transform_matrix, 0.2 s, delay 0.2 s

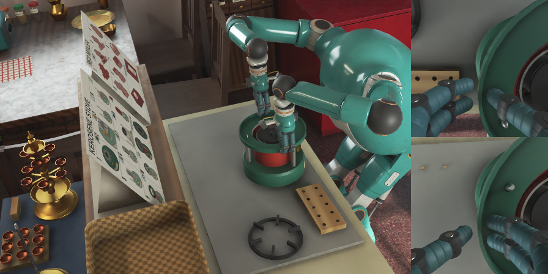R 425 10 194, 1 8 -100, 2 100 8, 15, tips 0 -16 145, 12 16 146, -12 16 146. L 428 238 194, -1 -8 -100, -2 -100 8, 14, tips 0 16 145, 12 -15 146, -12 -14 146. Base. Camera 905 1477 1245, -14 -79 -60, -96 26 -11
right matrix: -1.000 0.021 0.009 0.425 0.021 0.996 0.082 0.010 -0.007 0.083 -0.997 0.194; gripper: 0.015; thumb: 0.000 -0.016 0.145; index: 0.012 0.016 0.146; middle: -0.012 0.016 0.146
left matrix: 1.000 -0.025 -0.010 0.428 -0.026 -0.996 -0.080 0.238 -0.008 0.080 -0.997 0.194; gripper: 0.014; thumb: 0.000 0.016 0.145; index: 0.012 -0.015 0.146; middle: -0.012 -0.014 0.146
base: 0.000 0.000 0.000

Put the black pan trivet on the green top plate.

right matrix: -1.000 0.021 0.009 0.425 0.021 0.996 0.083 0.010 -0.008 0.083 -0.997 0.213; gripper: 0.018; thumb: 0.000 -0.018 0.146; index: 0.012 0.017 0.147; middle: -0.012 0.018 0.146
left matrix: 1.000 -0.025 -0.010 0.428 -0.026 -0.996 -0.080 0.238 -0.008 0.080 -0.997 0.210; gripper: 0.018; thumb: 0.000 0.019 0.145; index: 0.012 -0.017 0.146; middle: -0.012 -0.017 0.146
